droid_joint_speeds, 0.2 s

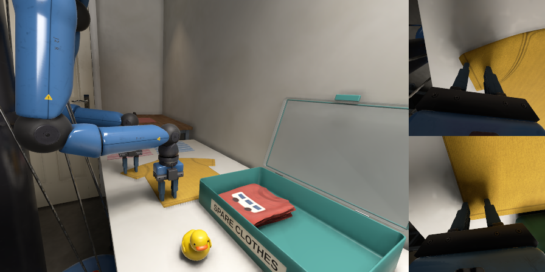R joints -13 -15 104 0 -89 103, 334 -159 800, 0 0 -100, 100 -1 0, 35. L joints -29 -24 110 0 -87 -62, 257 119 802, 0 0 -100, 100 -1 0, 35. Torso joints 763. Base. Camera 108 -752 1169, 51 83 -22, 86 -51 6

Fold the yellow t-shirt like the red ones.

[0.00, 0.00, -0.03, 0.00, 0.03, 0.00, 0.63, 0.00, 0.00, -0.01, 0.00, 0.01, 0.00, 0.63, 0.000, 0.000, 0.000, 0.00]
